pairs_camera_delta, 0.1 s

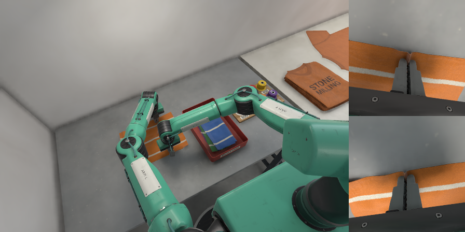R -21 186 1039, 8 58 81, -90 39 -19, 2. L -110 27 1164, 9 59 81, 90 -39 18, 2. Base. Camera 957, -9 -59 -80

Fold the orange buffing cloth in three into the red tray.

R: position x=-1 y=-6 z=-9 rotation rx=+0.0 ry=+0.1 rz=-0.2 grip=-1 | L: position x=-2 y=-7 z=-9 rotation rx=-0.2 ry=+0.1 rz=-0.1 grip=-1 | base forward=+0 left=+0 turn_left=+0.0
